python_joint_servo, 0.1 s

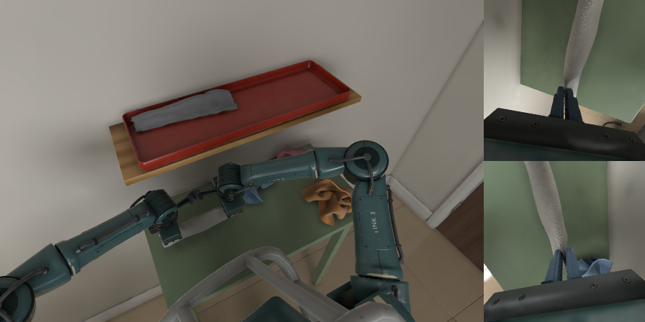R joints 119 29 -117 102 -82 68 -22, 502 -111 100, 27 0 -96, 96 1 27, 9. L joints 118 21 -116 98 99 -68 -18, 501 65 99, 27 1 -96, -96 0 -27, 5. Torso joints 250. Base. Camera 53 44 836, 60 -29 -75, -44 -90 -1
right.servo_j([2.081, 0.502, -2.045, 1.774, -1.431, 1.184, -0.386])
right.gripper.move(0.009)
left.servo_j([2.065, 0.366, -2.020, 1.707, 1.733, -1.189, -0.308])
left.gripper.move(0.005)
torso.move(0.250)
base.move(0.000, 0.000, 0.000)

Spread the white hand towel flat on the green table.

right.servo_j([2.081, 0.502, -2.046, 1.775, -1.434, 1.183, -0.384])
right.gripper.move(0.007)
left.servo_j([2.065, 0.366, -2.021, 1.708, 1.731, -1.188, -0.307])
